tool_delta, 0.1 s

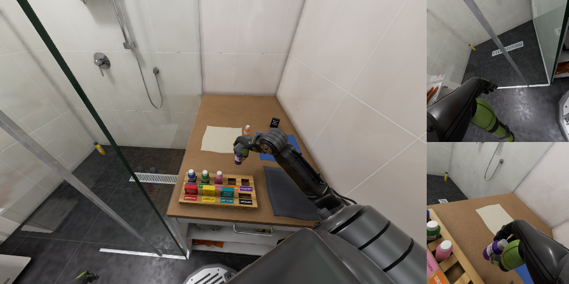R 114 464 429, -10 99 9, -30 -11 95, 27, tips 15 27 124, 21 68 125, 5 70 125, -12 65 122, -27 67 109. L -404 697 3, 7 99 -16, 45 -17 -88, 96, tips 15 12 123, 21 -106 124, 4 -106 125, -13 -107 122, -28 -104 102. Base. Head -27 42. Camera 1421, 0 67 74, 100 0 0

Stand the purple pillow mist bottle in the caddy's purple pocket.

R494462497501500500485t501510498i500494499m499497499r500500500l500500500 L500500500 B500500500 E499500
